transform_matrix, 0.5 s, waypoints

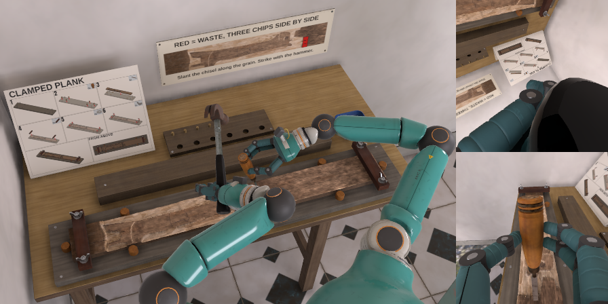R 521 -245 200, 51 77 -38, 83 -55 1, 24, tips 0 -20 145, 12 21 146, -12 20 146. L 503 -26 344, 88 2 -47, 28 79 55, 0, tips 0 2 139, 12 34 63, -12 33 62. Base. Camera -7 528 1376, 40 -50 -77, -78 -62 0
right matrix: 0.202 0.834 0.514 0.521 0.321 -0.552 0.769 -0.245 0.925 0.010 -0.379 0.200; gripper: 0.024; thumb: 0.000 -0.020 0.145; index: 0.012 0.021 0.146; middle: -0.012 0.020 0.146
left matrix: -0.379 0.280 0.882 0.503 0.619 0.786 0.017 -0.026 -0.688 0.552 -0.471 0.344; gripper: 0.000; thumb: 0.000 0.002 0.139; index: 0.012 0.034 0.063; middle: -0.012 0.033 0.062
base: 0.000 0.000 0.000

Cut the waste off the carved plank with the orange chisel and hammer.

right matrix: 0.201 0.834 0.515 0.521 0.321 -0.552 0.769 -0.246 0.926 0.010 -0.379 0.201; gripper: 0.009; thumb: 0.000 0.008 0.132; index: 0.012 -0.002 0.136; middle: -0.012 -0.005 0.136
left matrix: -0.387 0.311 0.868 0.499 0.643 0.766 0.012 -0.031 -0.661 0.563 -0.496 0.326; thumb: 0.000 -0.002 0.137; index: 0.012 0.010 0.023; middle: -0.012 -0.010 0.019
